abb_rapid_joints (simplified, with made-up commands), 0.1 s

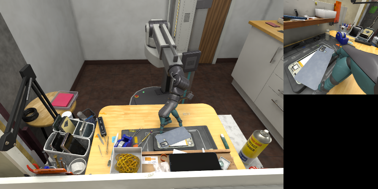R joints -81 84 156 -33 -51 96, 234 756 43, -10 49 -87, 99 16 -3, 65, tips 15 -10 122, 16 103 119, 6 37 87, -9 32 78, -19 32 71. Torso joints 556. Camera 505 1200 683, -20 -74 -64, -96 27 0
MoveAbsJ [-81.0,84.3,155.8,-33.5,-51.0,96.2], v10, fine, tool0;
g_MoveTo 65.2;
Set_thumb [15.3,-10.4,122.3];
Set_index [15.6,103.0,118.7];
Set_middle [5.8,36.6,86.6];
Set_ring [-8.9,31.5,77.7];
Set_little [-18.9,32.2,70.9];
Set_torso [556.5];

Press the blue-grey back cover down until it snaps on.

MoveAbsJ [-82.4,84.5,167.6,-36.3,-54.7,102.6], v500, fine, tool0;
g_MoveTo 65.3;
Set_thumb [15.3,-10.3,122.3];
Set_index [15.5,103.3,119.2];
Set_middle [6.0,36.8,87.2];
Set_ring [-9.1,31.5,77.7];
Set_little [-17.7,32.3,71.4];
